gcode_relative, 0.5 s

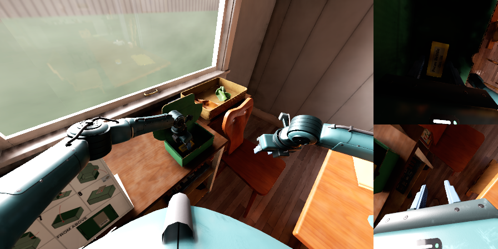R 416 -323 182, 37 -4 -93, -10 -99 0, 43. L 571 -17 54, 15 -19 -97, -79 -61 0, 53. Base. Camera 113 -4 613, 74 -3 -67, -4 -100 0

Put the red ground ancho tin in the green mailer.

T2 G91 G1 X-43.6 Y42.0 Z100.5 A-0.2 B0.1 C8.3 S53.1
